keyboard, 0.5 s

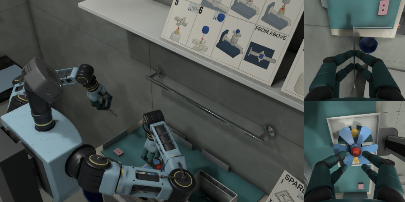R -37 1154 1123, 0 100 0, -76 0 -65, 35, tips 19 -26 131, 19 25 131, -19 26 131, -19 -26 131. L -272 1084 1420, 24 94 22, -69 33 -64, 0, tips 19 6 131, 19 -7 130, -19 -7 130, -19 7 130. Camera 1264, -3 60 80, 100 5 0

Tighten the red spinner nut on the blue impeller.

R> a7 f8 s8 q23
